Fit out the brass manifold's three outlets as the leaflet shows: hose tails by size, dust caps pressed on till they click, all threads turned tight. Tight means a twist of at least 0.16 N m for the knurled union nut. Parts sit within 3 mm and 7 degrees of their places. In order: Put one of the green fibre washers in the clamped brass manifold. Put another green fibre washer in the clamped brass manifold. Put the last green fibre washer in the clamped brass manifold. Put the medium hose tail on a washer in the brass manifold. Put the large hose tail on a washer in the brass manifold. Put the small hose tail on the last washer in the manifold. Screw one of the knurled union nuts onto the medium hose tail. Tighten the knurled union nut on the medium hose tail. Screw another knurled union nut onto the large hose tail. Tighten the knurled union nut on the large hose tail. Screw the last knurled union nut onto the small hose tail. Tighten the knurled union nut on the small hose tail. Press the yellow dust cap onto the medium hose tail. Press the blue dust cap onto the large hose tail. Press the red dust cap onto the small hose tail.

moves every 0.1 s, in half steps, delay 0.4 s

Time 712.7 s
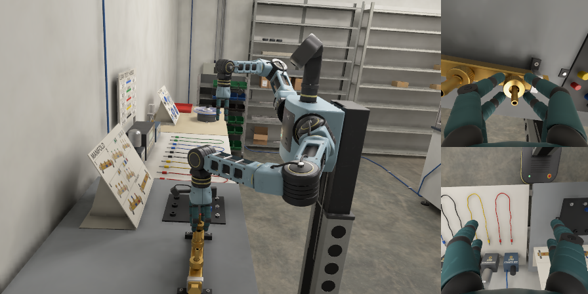C518 R505585643500600500501500400112t519434631i519566631m481566631r481434631e569534685 L490639489500600500460500592029t519522631i519477631m481477631r481523631e554582446

L502498500500354500500
L502498500500354500500
L502498500500354500500
L502500500502352500500
L502500500502354500500
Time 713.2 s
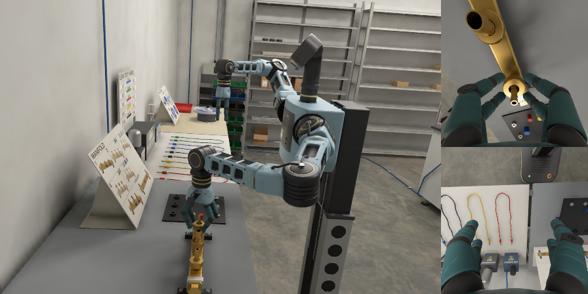C518 R505585643501600500501500400112t519434631i519566631m481566631r481434631e569534685 L491640489500600500401500512029t519522631i519477631m481477631r481523631e554582445

L502500500502354500500i500501500
L502498500500354498500t500496499i500506499m500506499r500494499
L502500500500354498500t500495500i500505500m500504500r500495500
L502498500500354500500i500505500m500504500r500495500
L502500502500362500500t500496500i500504500m500504500r500496500e498498500
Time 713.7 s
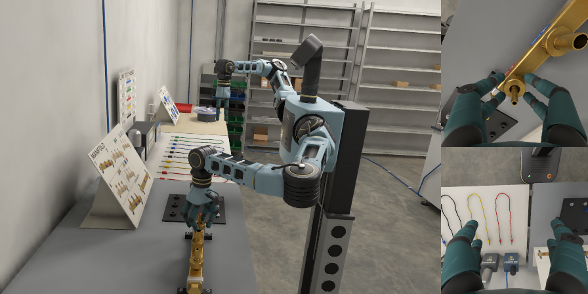C518 R505585643500600500501500400112t519434631i519566631m481566631r481434631e569534685 L490640489499600500439500420029t519522631i519477631m481477631r481523631e554583446

L502500502500400500500t500496500i500505500m500504500r500496500
L502500500502444500500t500501500i500500501m500504500r500501500
Lt500498499i500503499m500503499r500497499
Lt500493498i500511496m500509497r500489496
Lt500488495i500518492m500516493r500482492
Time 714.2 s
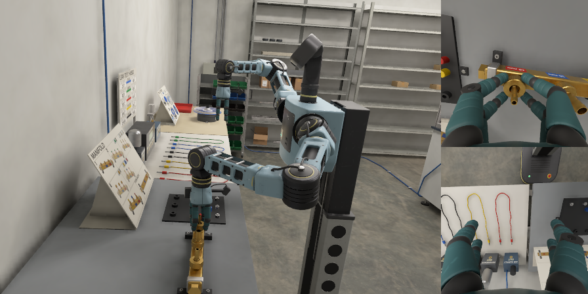C518 R505585643500600500501500400112t519434631i519566631m481566631r481434631e569534685 L491640489500600500536500407017t519517631i519484631m481482631r481517631e554583446

L502498500t500488495i500518491m500517492r500481492
L502498502500526500500m500516493
L502498502498570500500i500517492r500483493
L502498502498612502500t499491497
L502496500500636502500m500514494
